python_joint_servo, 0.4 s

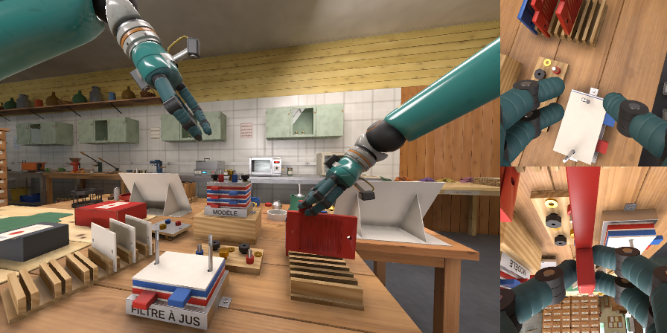R joints 113 55 -123 71 -1 47 0, 604 -128 186, 13 70 -70, -98 17 -1, 5, tips 0 -10 143, 12 12 145, -12 12 145. L joints 80 49 -22 98 90 -100 63, 505 102 352, 20 -51 -84, -98 -8 -18, 30, tips 0 24 146, 12 -23 147, -12 -23 147. Torso joints 471. Base. Head 1 1. Camera 198 1 293, 100 1 -3, 1 -100 0
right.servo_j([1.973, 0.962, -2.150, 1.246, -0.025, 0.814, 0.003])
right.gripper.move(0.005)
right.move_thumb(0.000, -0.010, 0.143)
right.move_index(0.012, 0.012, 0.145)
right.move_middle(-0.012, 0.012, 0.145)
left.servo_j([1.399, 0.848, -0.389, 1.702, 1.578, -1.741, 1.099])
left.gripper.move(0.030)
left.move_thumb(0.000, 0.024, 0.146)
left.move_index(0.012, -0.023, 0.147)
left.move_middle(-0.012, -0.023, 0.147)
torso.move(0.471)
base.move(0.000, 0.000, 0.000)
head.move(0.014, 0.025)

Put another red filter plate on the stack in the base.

right.servo_j([1.974, 0.959, -2.151, 1.243, -0.026, 0.815, 0.005])
right.gripper.move(0.000)
right.move_thumb(0.000, 0.019, 0.123)
right.move_index(0.012, -0.013, 0.132)
right.move_middle(-0.012, -0.013, 0.132)
left.servo_j([1.396, 0.849, -0.387, 1.701, 1.578, -1.741, 1.095])
base.move(0.002, 0.024, -0.026)
